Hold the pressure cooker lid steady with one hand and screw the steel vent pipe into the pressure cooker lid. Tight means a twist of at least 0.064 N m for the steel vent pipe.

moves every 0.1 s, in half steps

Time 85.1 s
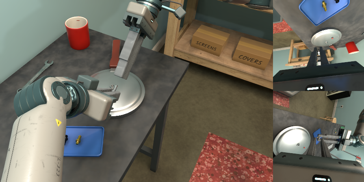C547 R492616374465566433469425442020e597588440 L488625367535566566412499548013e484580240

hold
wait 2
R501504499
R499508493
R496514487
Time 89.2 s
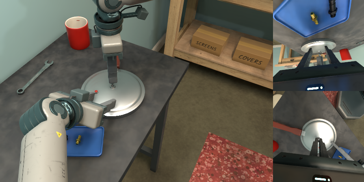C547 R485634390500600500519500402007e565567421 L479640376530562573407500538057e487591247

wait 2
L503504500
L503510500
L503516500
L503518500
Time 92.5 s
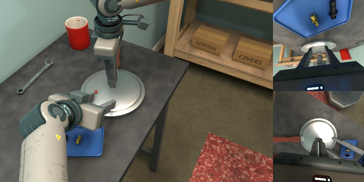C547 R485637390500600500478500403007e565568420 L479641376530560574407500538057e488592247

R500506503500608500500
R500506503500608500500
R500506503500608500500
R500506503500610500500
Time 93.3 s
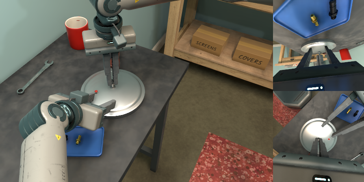C547 R485637390500600500402500483007e565571420 L479641376530560574407500538057e488592247

R501506504500610500500
R503506503500610500500
R503506503500610500500
R503506503501608499500
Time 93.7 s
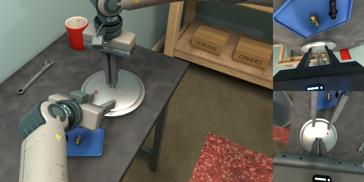C547 R485637390500600500409500540007e565572420 L479641376530560574407500538057e488592247

R503506503501608499500
R503506503501608499500
R504506504500610500500
R505506503500610500500
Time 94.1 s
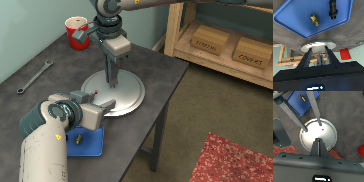C547 R485637390500600500446500584007e565573420 L479641376530560574407500538057e488592247

R505506503500610500500
R505506503499610499500
R504506502499610499500
R504506502500610497500
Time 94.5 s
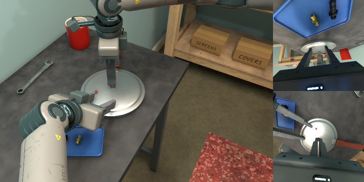C547 R485637390499600500502500600007e565575420 L479641376530560574407500538057e488592247

R504508502500608497500
R504506502500608497500
R506506500499608499500
R506506500500610500500
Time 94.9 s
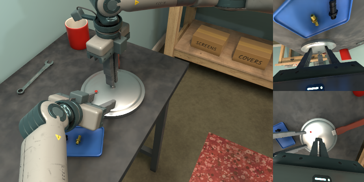C547 R485637390500600500557500582007e565576419 L479641376530560574407500538057e488592247

R506508500500610500500
R504508502499610499500
R504506502499608499500
R503506500499608499500
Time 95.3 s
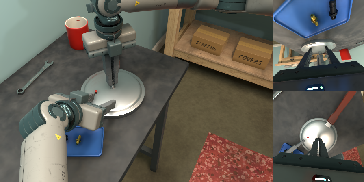C547 R485637390499600500593500537007e565578418 L479641376530560574407500538057e488592247

R503506500499608499500 L504522502
R503508500499610499500
R503506500499610499500
R503506500500610500500
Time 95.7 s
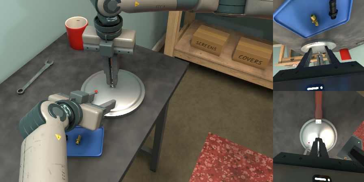C547 R485637390500600500598500479007e565581418 L479641376530560574407500538057e488592247

R503506500500610500500
R503506500500608500500
R503506500499594499500
R503506500499564499500
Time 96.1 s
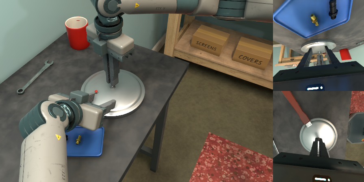C547 R485637390500600500576500435007e565583417 L479641376530560574407500538057e488592247

L503522500
hold
hold
hold
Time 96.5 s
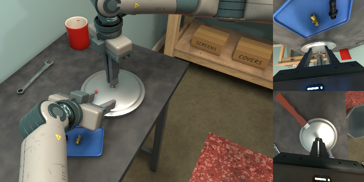C547 R485637390500600500565500424007e565584416 L479641376530560574407500538057e488592247

hold
R501506501500468500510
R501506501500434500508
R501504501500398500500
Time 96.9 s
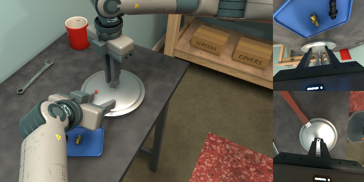C547 R485637390500600500578500437015e565583416 L479641376530560574407500538057e488592247

R500502500500376500500
R501500501500364500500
R501502501500358500500
R501502501500356500500
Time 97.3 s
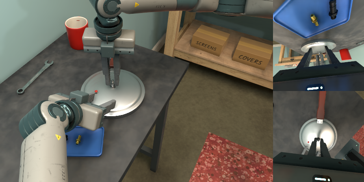C547 R485637390500600500600500505015e565580418 L479641376530560574407500538057e488592247

R501502501500354500500
R501502501499354501500
R501502501499354501500
R501504501499354499500
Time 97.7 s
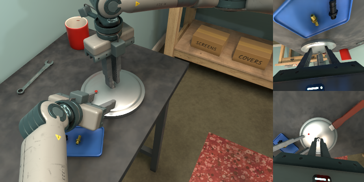C547 R485637390500600500567500574015e565577419 L479641376530560574407500538057e488592247

R500502503500354500500
R501502501500354500500
R501502501499356501500
R501502501499356501500
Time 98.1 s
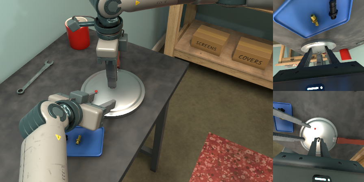C547 R485637390500600501505499600015e565574419 L479641376530560574407500538057e488592247

R501502501500356500500
R501502501500354500500
R501504501500354500500
R501504501499354499500
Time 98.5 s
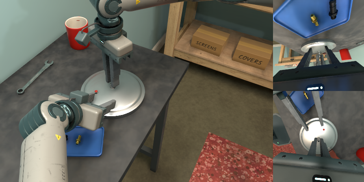C547 R485637390500600500434499575015e565572420 L479641376530560574407500538057e488592247

R501504501499354499500
R501502501500354500500
R501502501500354500500
R501502501500354500500
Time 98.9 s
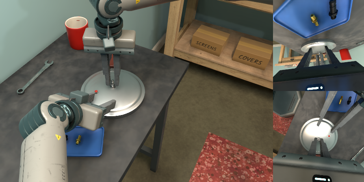C547 R485637390500600500400500496015e565570420 L479641376530560574407500538057e488592247

R501502501500354500500
R501502501500356500500
R501502501500356500500
R501502501499354499500
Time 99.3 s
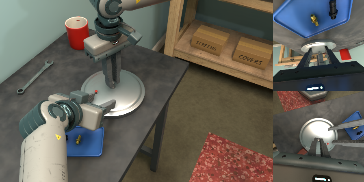C547 R485637390500600500432500427015e565568421 L479641376530560574407500538057e488592247

R500502503499354499500
R501502501500354500500
R501504501500370500485
R501504501500444500500
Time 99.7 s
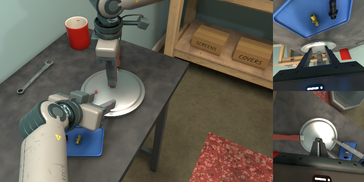C547 R485637390500600500499500400007e565567421 L479641376530560574407500538057e488592247

R501504501500530500500
R501504501500600500500
R501504501500634500500
R501504501500648500500
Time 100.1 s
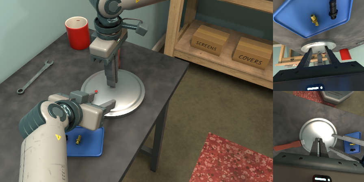C547 R485637390500600500455500411007e565567421 L479641376530560574407500538057e488592247

R501504501500652500500e499516496
R501504501500652500500
R501504501500652500500
R503504503500652500500
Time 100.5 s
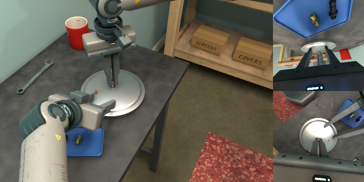C547 R485637390500600500404500472007e565569420 L479641376530560574407500538057e488592247

R503504503500654500500
R503504503500654500500
R503504503500654500500
R503504503500652500500
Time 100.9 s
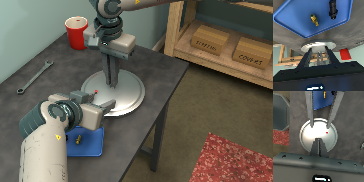C547 R485638390500600500414500552007e565571420 L479641376530560574407500538057e488592247

R503504503500652500500
R503504503500652500500
R504504502500654500500
R504504502500654500500
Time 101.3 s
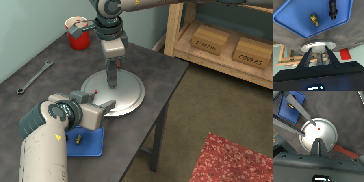C547 R485638390499600500469500595007e565573420 L479641376530560574407500538057e487592247

R504504502499654499500e498522491
R504504502499652499500
R504504502499652499500
R504504502499652499500
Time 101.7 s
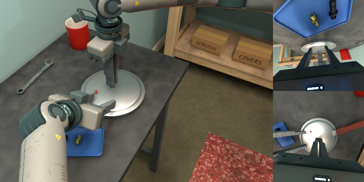C547 R485638390499600500557500582007e565576419 L479641376530560574407500538057e487592247

R504504502499654499500
R503504500499654499500
R503504500499648499500
R503504500499622499500
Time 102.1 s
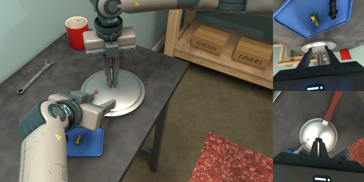C547 R485638390500600500599500515007e565579418 L479641376530560574407500538057e487592247

R503504500499594499500
R503504500499570499500 L504522502
R503504500500558500500
R503504500500552500500
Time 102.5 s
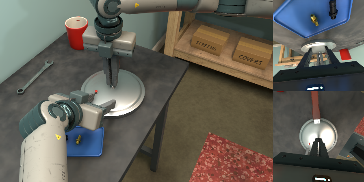C547 R485638390500600500597500475007e565580418 L479641376530560574407500538057e488592247

R503504500500556500500
R503504500499580499500
R503504500499602499500
R503504500499588499500
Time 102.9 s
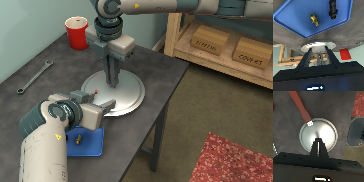C547 R485638390500600500577500437007e565582417 L479641376530560574407500538057e488592247

R503504500500556500500
L503522500
hold
hold
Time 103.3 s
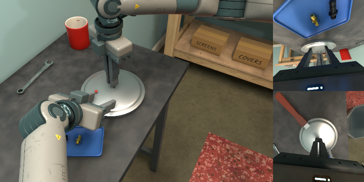C547 R485638390500600500565500424007e565583417 L479641376530560574407500538057e487592247

hold
R503504500499468499510
R503504500499434499508
R501504501500398500500
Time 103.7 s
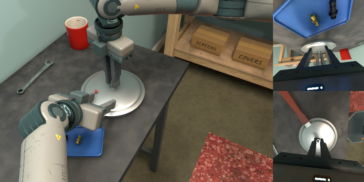C547 R485638390500600500574500433016e565583417 L479641376530560574407500538057e488592247

R500500503500376500500
R499500501499364501500
R500502500499358501500
R501502501499356501500
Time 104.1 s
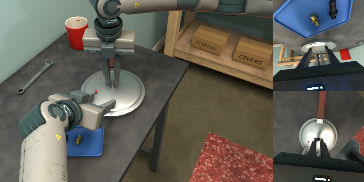C547 R485638390500600500600500505015e565580418 L479641376530560574407500538057e488592247

R501502501500354500500
R500502503500354500500
R501502501500354500500
R500502503499356501500
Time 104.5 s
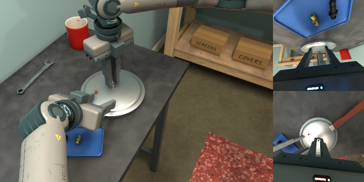C547 R485638390500600500567499574015e565577419 L479641376530560574407500538057e488592247

R503502503499356501500
R501502501499354501500
R501502501500354500500
R500502500500354500500
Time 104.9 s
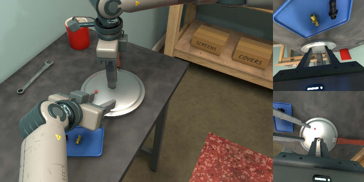C547 R485638390500600500496500600015e565574420 L479641376530560574407500538057e488592247

R501502501500354500500
R501502501500354500500
R501502501500354500500
R501502501500354500500
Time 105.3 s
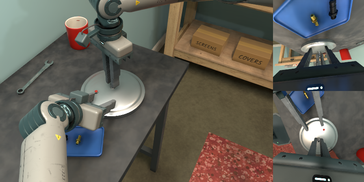C547 R485638390500600501433499574015e565572420 L479641376530560574407500538057e488592247

R501502501499356499500
R501502501499356499500
R501502501499356499500
R500502500499354501500
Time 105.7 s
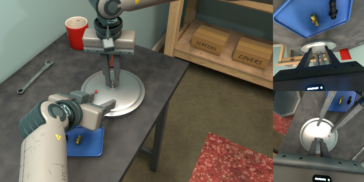C547 R485638390500600500400500497015e565570420 L479641376530560574407500538057e488592247

R501502501499354501500
R501504501500354500500
R501502501500354500500
R501502501500354500500
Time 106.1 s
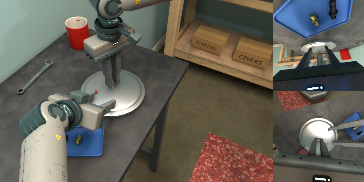C547 R485638390500600500432500427015e565568421 L479641376530560574407500538057e488592247

R501502501500354500500
R501502501500354500500
R501502501500370500485
R501502501500444500500
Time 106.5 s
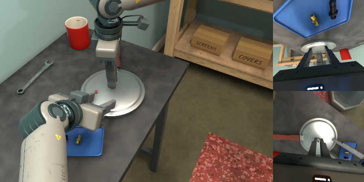C547 R485638390500600500499500400007e565567421 L479641376530560574407500538057e488592247

R501502501500530500500
R501504501500600500500
R501504501500634500500
R501504501500648500500
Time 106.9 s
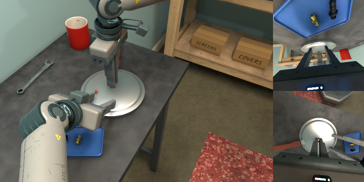C547 R485638390500600500455500411007e565567421 L479641376530560574407500538057e488592247

R501504501500652500500e497516494
R501504501500652500500
R501504501500652500500
R503504503500654500500
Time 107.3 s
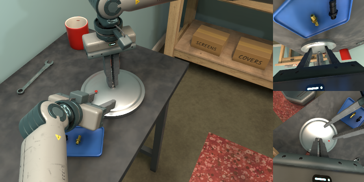C547 R485638390500600500408500462007e565569420 L479641376530560574407500538057e488592247

R503504503500654500500
R503504503500654500500
R503504503500652500500
R503504503500652500500
